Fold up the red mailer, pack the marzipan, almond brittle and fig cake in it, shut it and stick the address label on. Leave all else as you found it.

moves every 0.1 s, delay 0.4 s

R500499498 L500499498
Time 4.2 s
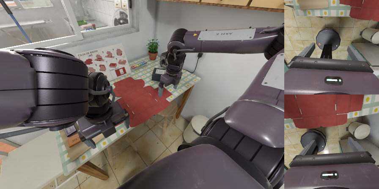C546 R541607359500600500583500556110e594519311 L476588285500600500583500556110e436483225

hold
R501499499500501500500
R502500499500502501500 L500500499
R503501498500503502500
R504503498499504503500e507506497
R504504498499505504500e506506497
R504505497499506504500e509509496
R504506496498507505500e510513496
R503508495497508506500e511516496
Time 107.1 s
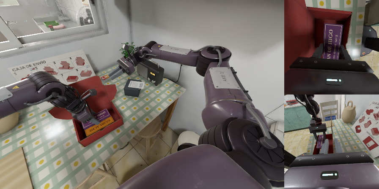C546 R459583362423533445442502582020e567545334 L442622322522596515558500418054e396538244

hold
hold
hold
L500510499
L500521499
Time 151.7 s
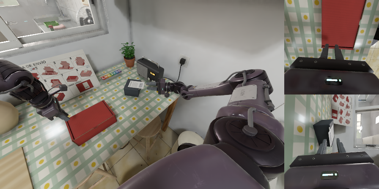C546 R509625392406518528482402503032e595559319 L407614319511599508564500423020e395529239

hold
R500498499
R500499499500500500495
hold
hold
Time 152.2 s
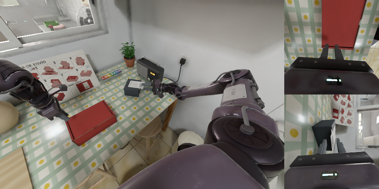C546 R503627393406518528483402504032e592561321 L407614319511599508564500423020e395529239

hold
R500498499500500500495
hold
R500498499500500500495
R500499498
R500499498501500500495
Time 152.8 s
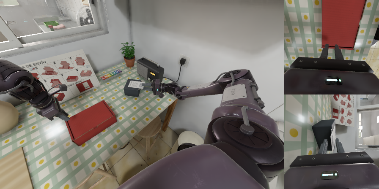C546 R503627393406518528483402504027e592561322 L407614319511599508564500423020e395529239

hold
R499499499500500500496
hold
R500498498500500500497
hold
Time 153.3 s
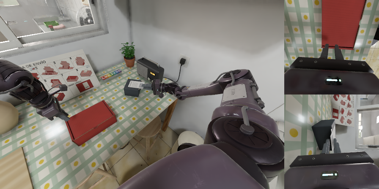C546 R503627393406518528483402504012e592561322 L407614319511599508564500423020e395529239

hold
hold
hold
hold
R503493497499500499497
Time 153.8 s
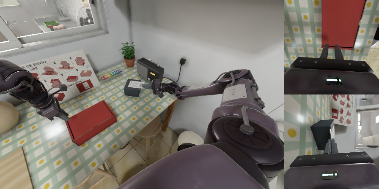C546 R503626394406517529484401503001e592561322 L407614319511599508564500423020e395529240

R507483496
R514472493500500499500
R515465489500501499500
R504470483500504499500
R490479477500506500500
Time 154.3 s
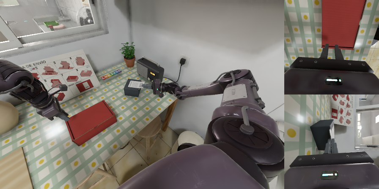C546 R503625393406517528484401504000e593560321 L407615319511599508564500423020e395529239

R476488472500508500500
R467495469500510500500
R464498467500511500500
R464498466500511500500
R464498466500511499500
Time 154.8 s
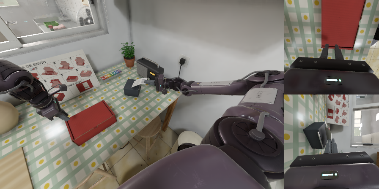C546 R506611387408518534483402505000e605554309 L407614319511599508564500423020e395529240

R464498467500511499500
R464499468500511500500
R464499468500511500500
R464498467500511500500e452520534
R464497467500512500500e441526533
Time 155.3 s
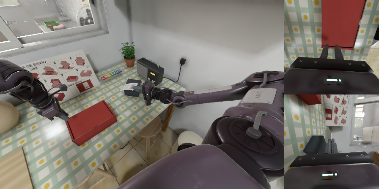C546 R485609367418519554483402509000e602556314 L407614319511599508564500423020e395529240

R464498467500512500500e428534528
R465499468500511500500e423544516
R473499474500508500500e439543502
R482500481500506500500e465544489
R486498484500504500500e484552475
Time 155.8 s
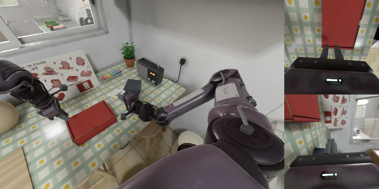C546 R466609351429519568485402512000e582565328 L407615319511599508564500423020e395529240

R487499485500504500500e491559463
R486500485501504500500e489559454
R479502476501504500500e479560439
R473505467501504500500e468555429
R472508461501503500500e467539431
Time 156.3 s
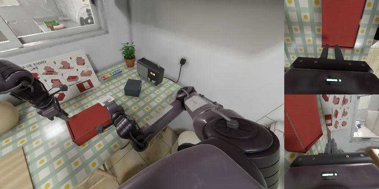C546 R452609337440521577487402516000e555597321 L408615319511599508564500423020e395529240

R474509461e472524441
R484504476e485511466
hold
R501500500
hold
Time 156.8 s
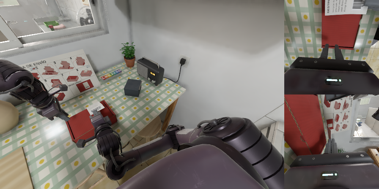C546 R439612322445520581487402516000e540622286 L408615319511599508564500423020e396529240

R501499499
hold
R501498499
R502498499
hold
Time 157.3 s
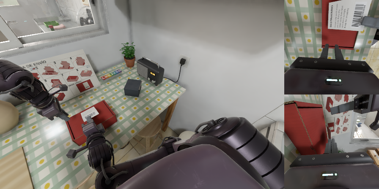C546 R436613318445520581488402516000e539623283 L408615319511599508564500423020e396529240

hold
hold
R501507500e503502493 L518504513
R501515500e508504486 L535509526
R502517500e508503487 L541511530
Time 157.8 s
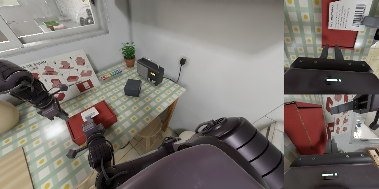C546 R436613318445520581488402516000e539623284 L408615319511599508564500423020e396529240

R502514500e506502491 L538512528
R501511499500500500500e504502492 L527516519
R500509499e503502492 L515520510
R499505499 L505517503
L501511500
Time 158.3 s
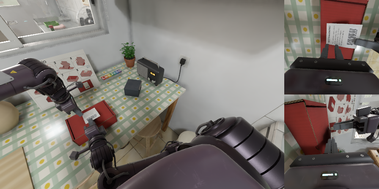C546 R436619318445520581488402516000e543624278 L423620331511599508564499423020e406533253

L500507500
L500505500
hold
hold
R500497499500500501510
